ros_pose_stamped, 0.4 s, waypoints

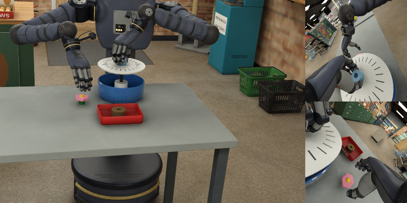R 564 -207 87, 0 0 -100, 90 44 0, 75, tips 14 1 124, 21 91 126, 4 92 126, -12 93 121, -28 94 108. L 467 -47 161, 1 0 -100, -50 87 -1, 32, tips 15 -23 124, 20 -70 125, 4 -70 126, -12 -65 122, -28 -66 109. Base. Camera 2189 -208 692, -91 16 -38, 15 99 7
right_pose: {position: {x: 0.5643, y: -0.2065, z: 0.0865}, orientation: {x: 0.530, y: 0.848, z: 0.001, w: 0.001}}
right_gripper: {position: 0.0750}
right_thumb: {thumb_x: 0.0144, thumb_y: 0.0014, thumb_z: 0.1244}
right_index: {index_x: 0.0214, index_y: 0.0912, index_z: 0.1256}
right_middle: {middle_x: 0.0038, middle_y: 0.0916, middle_z: 0.1255}
right_ring: {ring_x: -0.0122, ring_y: 0.0928, ring_z: 0.1214}
right_little: {little_x: -0.0275, little_y: 0.0936, little_z: 0.1076}
left_pose: {position: {x: 0.4669, y: -0.0469, z: 0.1608}, orientation: {x: -0.259, y: 0.966, z: -0.003, w: 0.003}}
left_gripper: {position: 0.0320}
left_thumb: {thumb_x: 0.0151, thumb_y: -0.0228, thumb_z: 0.1243}
left_index: {index_x: 0.0205, index_y: -0.0697, index_z: 0.1251}
left_middle: {middle_x: 0.0044, middle_y: -0.0699, middle_z: 0.1257}
left_ring: {ring_x: -0.0122, ring_y: -0.0649, ring_z: 0.1216}
left_little: {little_x: -0.0275, little_y: -0.0661, little_z: 0.1090}
base: {forward: 0.0000, left: 0.0000, turn_left: 0.000}

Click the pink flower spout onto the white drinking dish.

right_pose: {position: {x: 0.5635, y: -0.2064, z: 0.0754}, orientation: {x: 0.530, y: 0.848, z: 0.001, w: 0.001}}
right_gripper: {position: 0.0657}
right_thumb: {thumb_x: 0.0154, thumb_y: 0.0064, thumb_z: 0.1244}
right_index: {index_x: 0.0214, index_y: 0.0872, index_z: 0.1256}
right_middle: {middle_x: 0.0038, middle_y: 0.0866, middle_z: 0.1255}
right_ring: {ring_x: -0.0122, ring_y: 0.0878, ring_z: 0.1214}
right_little: {little_x: -0.0275, little_y: 0.0896, little_z: 0.1096}
left_pose: {position: {x: 0.4662, y: -0.0468, z: 0.1526}, orientation: {x: -0.259, y: 0.966, z: -0.003, w: 0.003}}
left_gripper: {position: 0.0174}
left_thumb: {thumb_x: 0.0164, thumb_y: -0.0391, thumb_z: 0.1203}
left_index: {index_x: 0.0209, index_y: -0.0613, index_z: 0.1230}
left_middle: {middle_x: 0.0044, middle_y: -0.0619, middle_z: 0.1227}
left_ring: {ring_x: -0.0123, ring_y: -0.0648, ring_z: 0.1216}
left_little: {little_x: -0.0275, little_y: -0.0660, little_z: 0.1090}
base: {forward: 0.0001, left: 0.0000, turn_left: 0.000}
